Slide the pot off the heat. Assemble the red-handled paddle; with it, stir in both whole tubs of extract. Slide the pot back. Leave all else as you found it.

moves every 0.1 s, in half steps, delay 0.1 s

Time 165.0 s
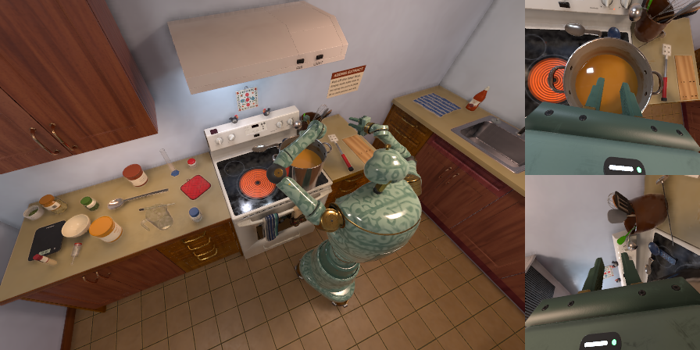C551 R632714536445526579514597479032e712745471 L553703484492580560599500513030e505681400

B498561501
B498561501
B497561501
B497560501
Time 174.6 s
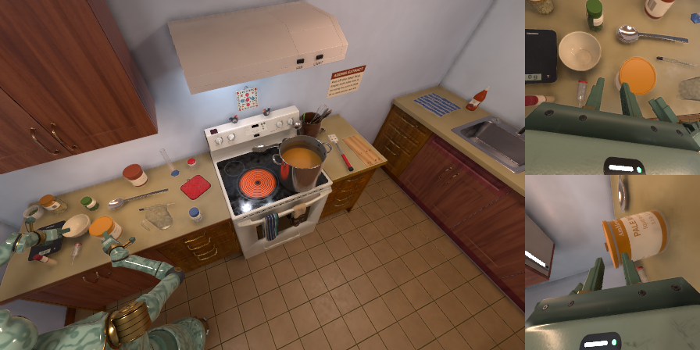C551 R276771372426517565513598488032e384779318 L240745367491580560599500515030e212706269

hold
hold
hold
hold
R498498501
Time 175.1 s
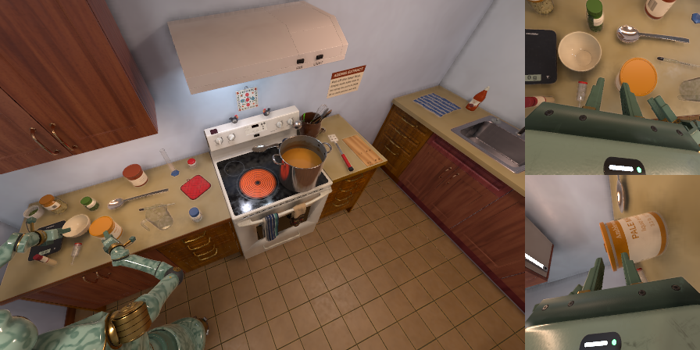C551 R275772372426518565513598488032e384779318 L240745367491580560599500515030e212707269

R495496503
R487496506
R483498507
R482496509
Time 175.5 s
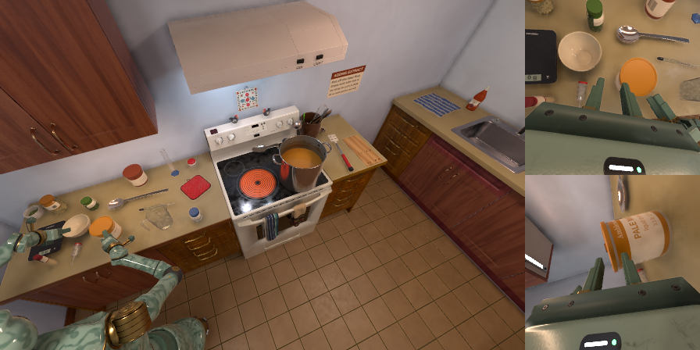C551 R272771374426518565513598488032e381778318 L240745367491580560599500515030e212707269

R482494509
R487498506
R493498504
R497498502
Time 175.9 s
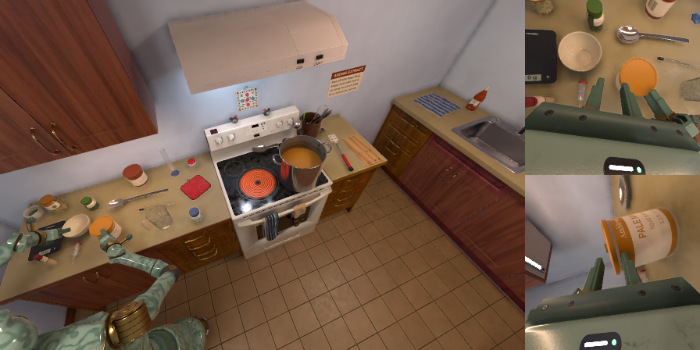C551 R270771375426518565513598488032e378777319 L240745367491580560599500515030e212707269

hold
R502498499
R503498498500500500468
hold
hold
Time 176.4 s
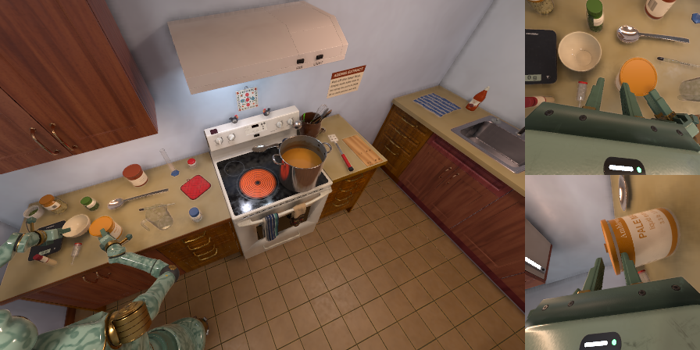C551 R270771375426518565514598488015e379778319 L240745367491580560599500515030e212707269

hold
hold
hold
R499496498499500498500
R500492500497500495500
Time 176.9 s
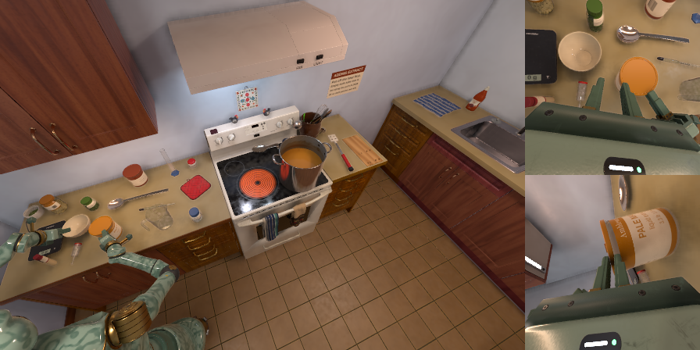C551 R270771375426518565513598488009e379777320 L240745367491580560599500515030e212707269

R500486500493500493500
R502480499491500489500
R502472496493500490500
R507466496498500497500
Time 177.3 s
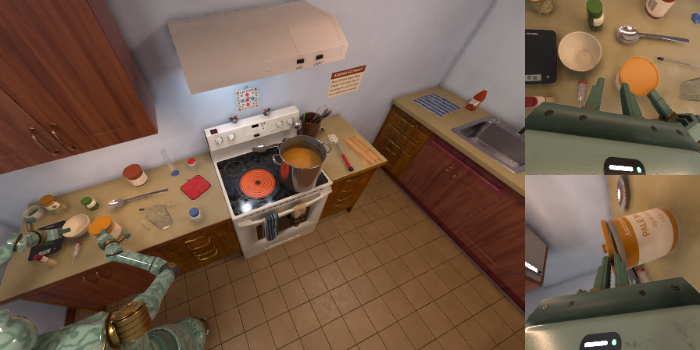C551 R270767375427526564519597483009e377773324 L240745367491580560599500515030e212707269

R518452498506500508500
R534440501513500516500
R558442519509500511500
R580446541505500504500 L503500501
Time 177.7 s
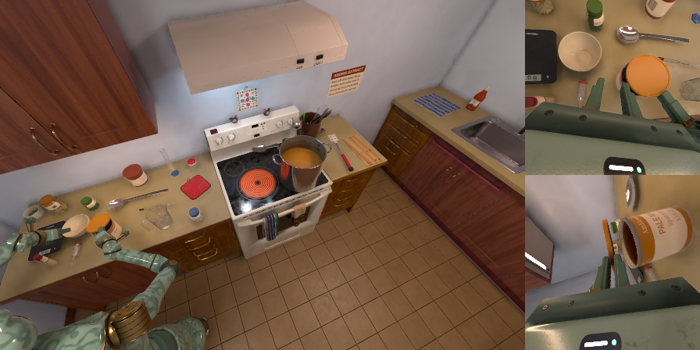C551 R276756375426519564514598487009e384772326 L240745367491580560599500515030e212707269

R586446551 L508506504
R589444551 L520512508
R589446547 L538524513
R590444546500502500500 L554534520
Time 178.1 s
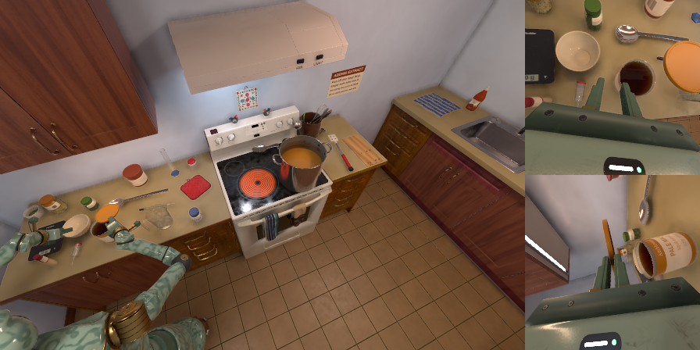C551 R297743388426517565513598489009e402760332 L245748369491580560599500515030e215708272

R590438534497508499500 L563542526
R592432523496512498500 L568546527
R589430511495516496500 L568544527500498500500
R589426504494520494500 L567544525
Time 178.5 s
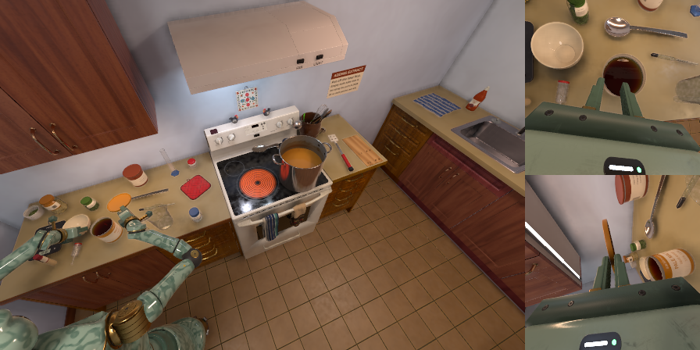C551 R317729394432520570514598485009e417748332 L259758375491580559599500516030e224713281

R585428501494520494500 L564542525
R576434502495516496500 L558538522
R556452501498512497500 L542526516
R533470500498508497500 L525516510
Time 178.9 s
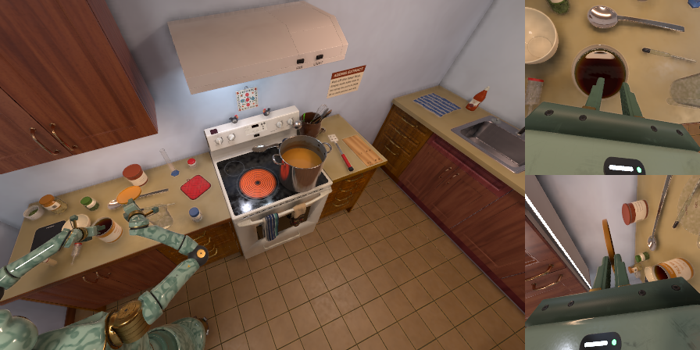C551 R333716394441525577515597480009e425737331 L271766380491580559599500516030e234717288

R514484500 L511506502
R504494499500502500500
hold
hold
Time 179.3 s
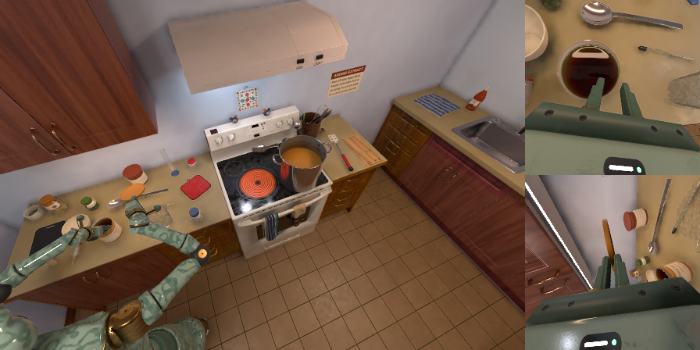C551 R336713394444526578515597479009e426735331 L273767380491580559599500516030e235718289

R499500498 L501504502
L502508506
L502516513
L503524519
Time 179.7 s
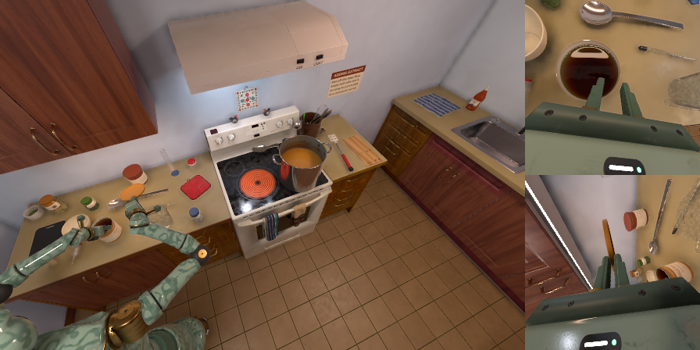C551 R336714394444526578515597479009e426736331 L273769382491580559599500516030e237720290

L503530522
L504532524
L503530522
L503526519
